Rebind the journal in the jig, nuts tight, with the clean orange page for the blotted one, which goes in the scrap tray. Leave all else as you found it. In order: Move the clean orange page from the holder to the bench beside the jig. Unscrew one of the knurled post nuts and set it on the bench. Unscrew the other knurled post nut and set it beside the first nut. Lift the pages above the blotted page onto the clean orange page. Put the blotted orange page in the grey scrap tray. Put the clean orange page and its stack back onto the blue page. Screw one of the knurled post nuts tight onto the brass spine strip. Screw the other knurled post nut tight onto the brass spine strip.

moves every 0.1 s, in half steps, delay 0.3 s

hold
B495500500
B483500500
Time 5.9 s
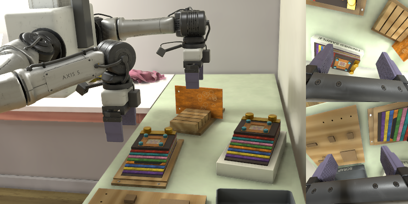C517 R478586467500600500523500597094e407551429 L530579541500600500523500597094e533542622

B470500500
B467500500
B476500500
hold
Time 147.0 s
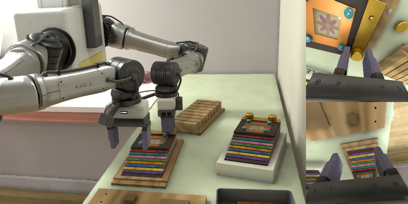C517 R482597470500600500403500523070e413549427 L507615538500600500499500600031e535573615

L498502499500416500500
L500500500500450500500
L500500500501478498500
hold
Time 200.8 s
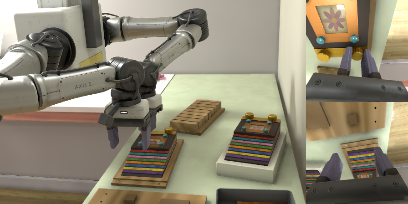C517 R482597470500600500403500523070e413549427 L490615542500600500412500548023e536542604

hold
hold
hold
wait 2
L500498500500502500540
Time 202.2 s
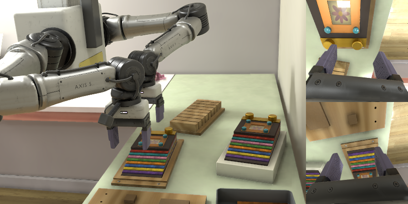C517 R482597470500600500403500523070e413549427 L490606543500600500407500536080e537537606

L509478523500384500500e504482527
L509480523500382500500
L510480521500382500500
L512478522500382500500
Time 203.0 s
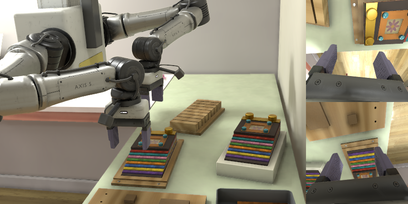C517 R482597470500600500403500523070e413549427 L495597552500600500464500407080e538531617

L510480521502394501500
L508484517502410501500
L505488510500434500500
L503492507500458500500
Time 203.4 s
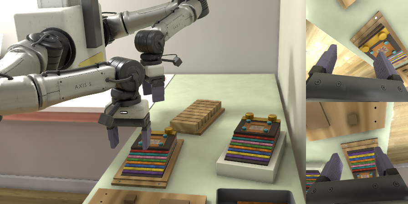C517 R482597470500600500403500523070e413549427 L497592556500600500543500410080e538525623

L502496504500480500500
hold
hold
hold
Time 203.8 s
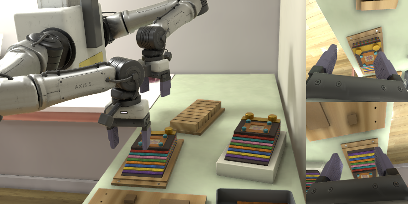C517 R482597470500600500403500523070e413549427 L498590558500600500576500435080e538523626

hold
hold
hold
hold
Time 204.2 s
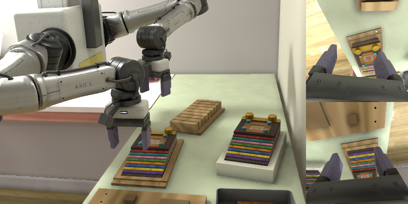C517 R482597470500600500403500523070e413549427 L498590558500600500577500436080e538522627

hold
hold
hold
hold
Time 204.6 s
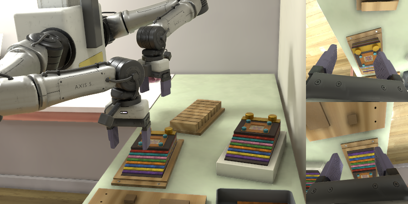C517 R482597470500600500403500523070e413549427 L498590558500600500577500436080e538522627

done
